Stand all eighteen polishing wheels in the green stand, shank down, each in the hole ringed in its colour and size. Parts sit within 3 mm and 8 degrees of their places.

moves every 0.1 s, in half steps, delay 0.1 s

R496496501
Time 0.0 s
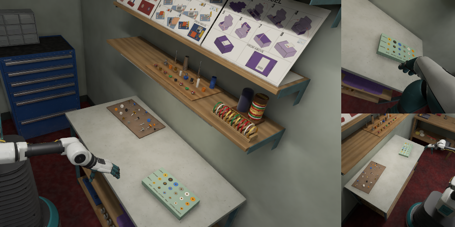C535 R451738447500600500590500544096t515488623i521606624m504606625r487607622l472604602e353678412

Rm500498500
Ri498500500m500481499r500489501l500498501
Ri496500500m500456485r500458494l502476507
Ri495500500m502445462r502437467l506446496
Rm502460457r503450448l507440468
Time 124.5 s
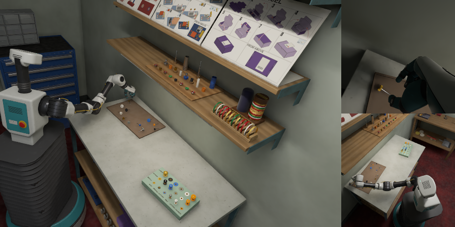C535 R452782701497600508592500540017t515524624i515570625m506543574r490540566l479539560e394762621

R489530525500504500500
R489546525500506500500t500501500i500498500
R491552518t501504499i501497499m500500499r500500499l500500499
R494542509t500499500i500501500m500500501r501500500l501500500
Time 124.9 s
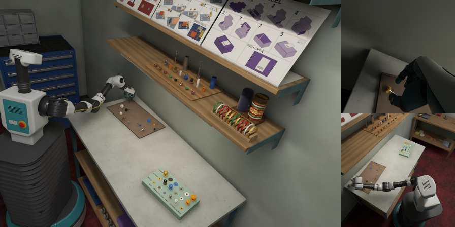C535 R451790705496600508593500538012t515528624i515566625m506543574r490540566l479539559e391760623

R496524503t500503500i500497500m500500499r500500499l500500499
R498506498t500505499i500495499m500500497r500500497l500500498
R497500496l500500497
Rt500501500i500500501m500500501r500500501l500500501
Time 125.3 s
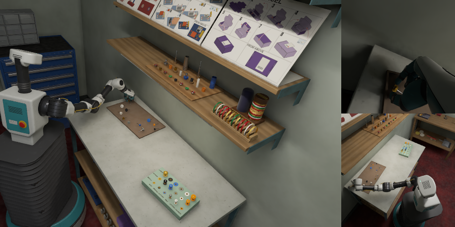C535 R451794706497600508593500538005t515532623i516562624m506543571r490540563l479539557e391761623

R498496498500502500500t500496501i500503501
Rt500499500i500501500
Rt500497501i500501500m500500501
hold
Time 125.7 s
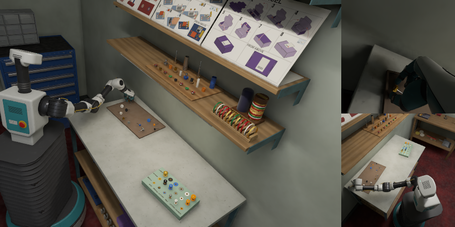C535 R451794706497600508593500537009t515529624i516564625m506543574r490540566l478539559e391760623

Rt500503501i500498501
Rt500505500i500497500
Rt500506500i500495500
Rt500506500i500495500
Rt500501500i500499500
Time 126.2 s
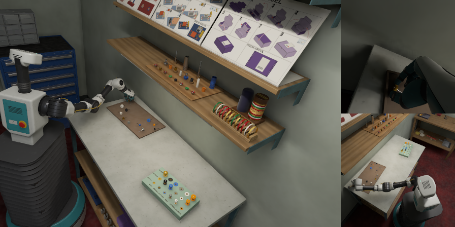C535 R451794706497600508593500537004t515534625i516562626m506543574r490540566l478539559e391760623

Rt500503498i500497498m500500499r500500499
R497492496m500500498r500500498l501500498
R497484496t500506499i500494499m500500497r500500497
R497474496l500501498
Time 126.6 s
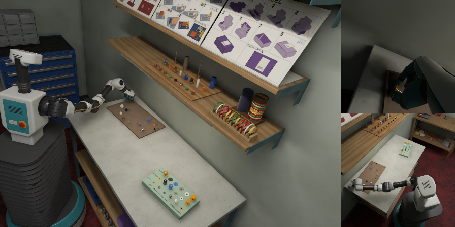C535 R451794706497600508593500537003t515534624i515561625m506543572r490540564l479539558e391760623

R498466498
R498468498i501495499m500501498r500501498l500500499
hold
hold
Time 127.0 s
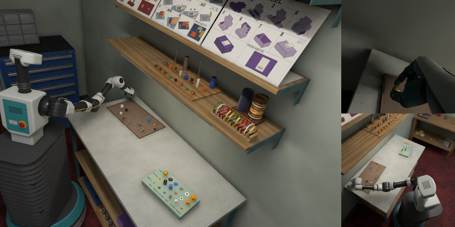C535 R451789706497600508593500537003t515534625i516561626m506544569r490541562l479540556e391759624

hold
R500486490506506499500
R500474480512514498500
R503454463520528496500
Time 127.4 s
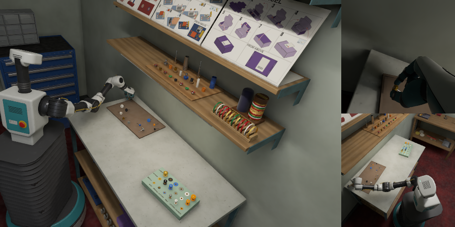C535 R451787705498599512594498533003t515534625i516561626m506544569r490541561l479539556e391761622

R503442453525540495500
R503444454525540495500
R501460465522530496500
R502476479512516498500
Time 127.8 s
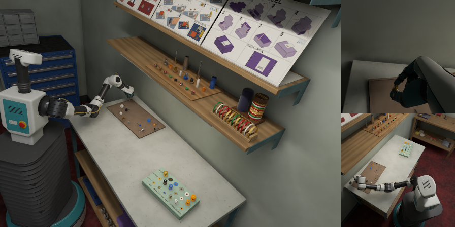C535 R452777697505596528599492509003t515534625i516561626m506544569r490541561l479539556e391769617

hold
hold
hold
hold
B499499496
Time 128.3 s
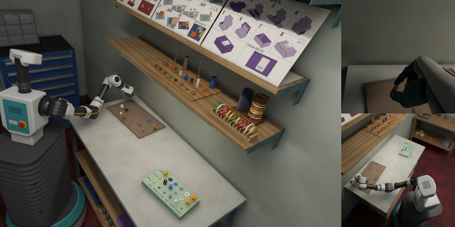C535 R452776696506595529599491506003t515534625i516561626m506544569r490541561l479539556e391770617

B496495485
B492490470
R501496494 B488485454
B485481442
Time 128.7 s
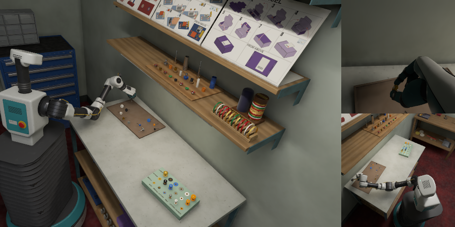C535 R463777686508596528600491500003t515534625i516561626m507544569r490541561l479539556e399770607

B482478433
B480477429
B481478429
B482479434
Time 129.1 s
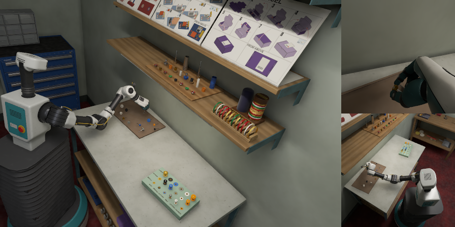C535 R491777649513596527598492483003t515534625i516561626m507544569r490541561l479539556e412770586

B485482443
B488485455
B492490469
B496495485
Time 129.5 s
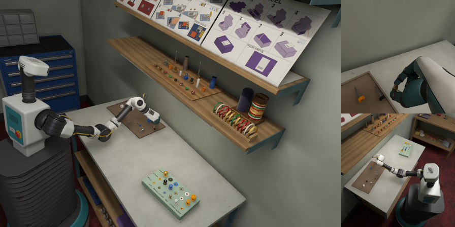C535 R512776607517595524594492466003t515534625i516561626m506544569r490541561l479539556e424770559

B499496489
Rt502505498 B500492480
B499485464
B497478450
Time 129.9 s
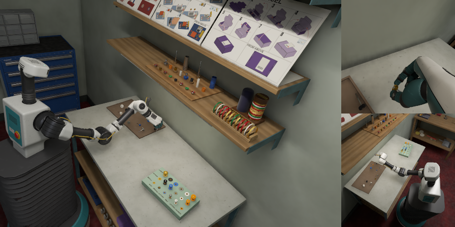C535 R517776597519596522591491461003t515534625i516561626m507544569r490541561l479539556e428770550

B496474439
B495471432
B495471429
B496472432
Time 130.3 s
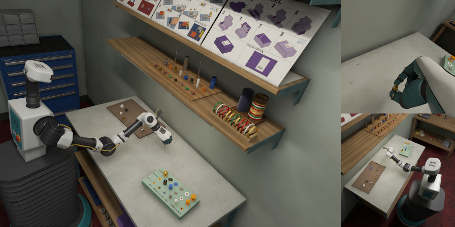C535 R533777557522596520584492446003t516534624i516561626m507544569r490541561l479539556e436770529

B496474437
Rt499505499 B497478447
B498484461
B499490476
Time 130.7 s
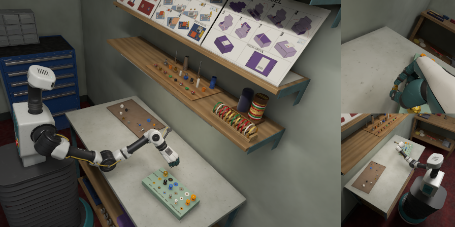C535 R542777507526595515572492431003t515534625i516561626m507544569r490541561l479539556e442770498

hold
hold
hold
hold
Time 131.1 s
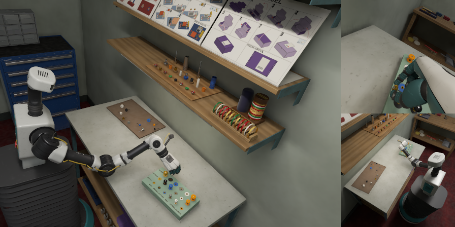C535 R542776501526596514570491429003t515534625i516561626m507544569r490541561l479539556e442770495

hold
hold
hold
hold
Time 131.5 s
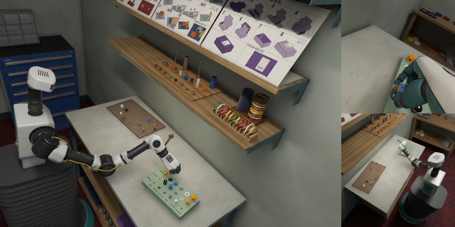C535 R543777501526596514570492429003t515534625i516561626m507544569r490541561l479539556e443770495

R487486496503506495500
R476476491508512490500
R453476481514524481500
R437482472521532471500
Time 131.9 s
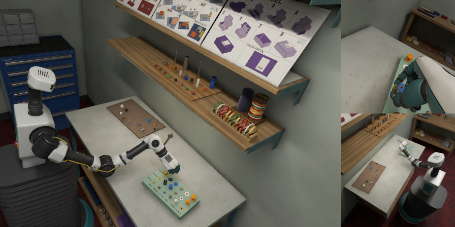C535 R541775500529594515567491426003t515534625i516561626m507544569r490541561l479539556e442771494

R424494468524538467500
R422502467525540464500
R422514469526542466500
R427524472526540468500
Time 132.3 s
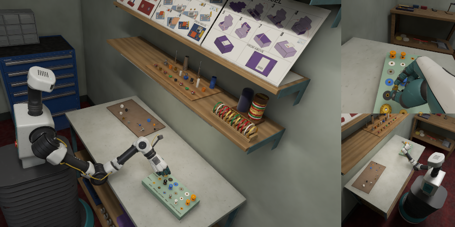C535 R527773494555581519542492410003t515534625i516561626m507544569r490541561l479539556e428788487

R445530479520530476500
R463530487513520483500
R480518494
R492506500
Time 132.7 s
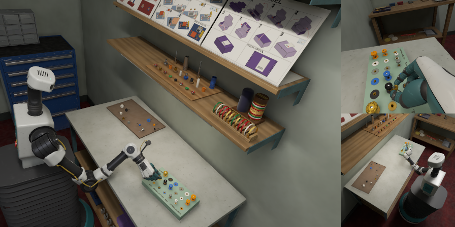C535 R519778490570570517525498403003t515534625i516561626m507544569r490541561l479539556e419794485

hold
hold
R498496500
hold
R500496498
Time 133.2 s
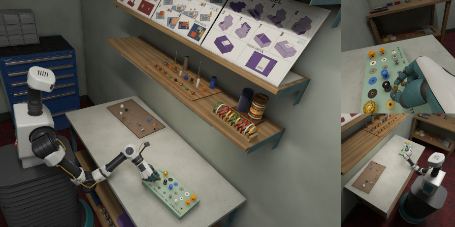C535 R518779489570569516524499403003t515534625i516561626m506544569r490541561l479539556e418795484

hold
hold
hold
R498498500
R498502502
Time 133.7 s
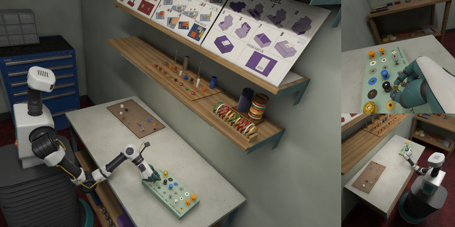C535 R518780489570569517524499403003t515534625i516561626m507544569r490541561l479539556e418795484

R498506502502500500500
R496508503
R494508501
R494506501
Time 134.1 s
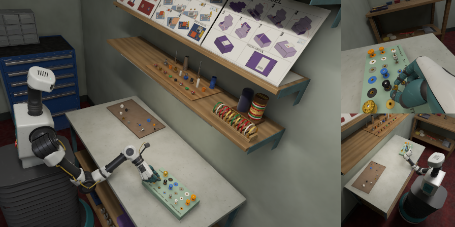C535 R518782489570569517524500403003t515534625i516561626m507544569r490541561l479539556e417796484

R494504501
R494500499
R491494498
R489490498
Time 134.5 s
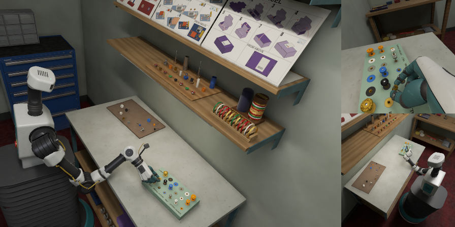C535 R517782489570569517524500403003t515534625i516561626m507544569r490541561l479539556e416796483

R487490498
R485490499
R485492499
R485492499
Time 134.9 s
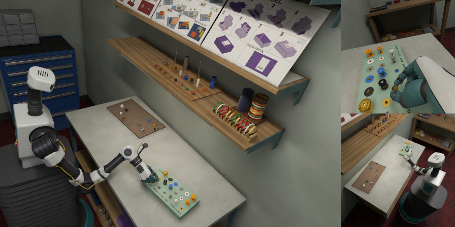C535 R515781489570569517524500403003t515534625i516561626m507544569r490541561l479539556e415797483

R485492497
R485492497
R485494497
R485496499
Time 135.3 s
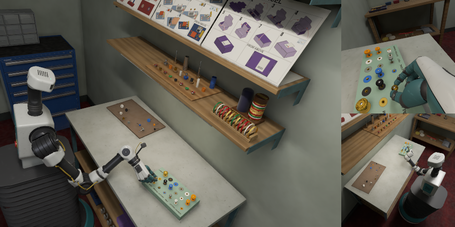C535 R513780488570569517524500403003t515534625i516561626m506544569r490541561l479539556e414797482

R487496498
R492498500
R496502501
R498506500
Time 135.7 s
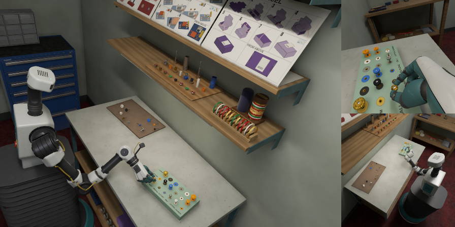C535 R511781488570569517524500403003t515534625i516561626m507544569r490541561l479539556e413798482

R498508500
R498508500
R498510500
R496510501
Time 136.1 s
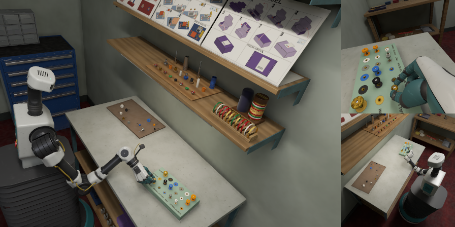C535 R512783488571569517524500403003t515534625i516561626m507544569r490541561l479539556e412799481

R496508501
R498504502
hold
hold
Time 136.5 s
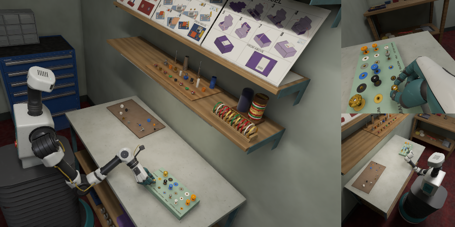C535 R512785488570569517524500403003t515534625i516561626m506544569r490541561l479539556e411799481

R496496501
hold
Rt501503499i500497499
R498494500t500501500i500499500
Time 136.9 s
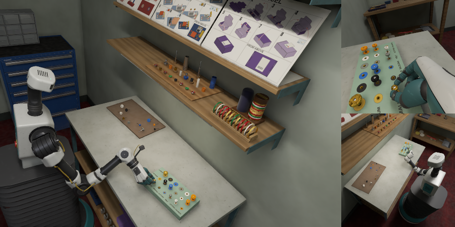C535 R511785488570569517524500403003t515534625i516561626m507544569r490541561l479539556e411799481

Rt500498500i500502500
R498492500t500496500i500504500
R498484498500502500500t500492500i500507500m500500501r500500501l500500501
R498466492t500494500i499505500m500500502r500500502l500500502
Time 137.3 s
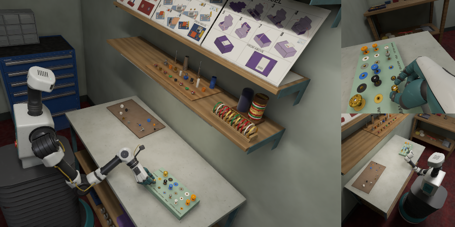C535 R512784488570569517523500403010t515530625i516565626m507544569r490541562l479539556e411799481

R504456469501506504500m500499503r500499503
R512458428500512508500i499500499m500499503r500500502l500500502
R519466392498518513500i500499499m500500502r500500502
R522476375499520515500m500500502r500500502
